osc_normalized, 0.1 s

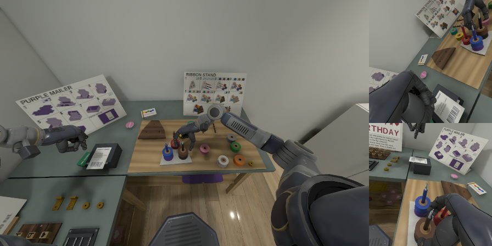R 443 -57 111, -35 20 -91, 50 86 0, 56, tips 16 11 124, 24 82 125, 6 82 126, -10 43 56, -22 42 51. L 433 350 211, 0 -1 -100, -82 57 -1, 0, tips 21 -44 80, 18 -48 124, 6 -44 75, -10 -40 66, -23 -38 59. Base. Camera 112 -11 641, 67 -10 -73, -15 -99 0

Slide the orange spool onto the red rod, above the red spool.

[-0.020, -0.076, 0.121, 0.000, -0.001, -0.019, -0.29, 0.000, 0.000, 0.000, 0.000, 0.000, 0.000, 0.000, 0.000, 0.000, 0.000, -0.002, 0.012, 0.003, -0.002, 0.008, 0.000, 0.000, 0.000, 0.000, 0.000, 0.000, 1.00, 0.000, 0.000, 0.000, 0.000, 0.000, 0.000, 0.000, 0.000, 0.000, 0.000, 0.000, 0.000, 0.000, 0.000, 0.000, 0.000, 0.000, 0.000]
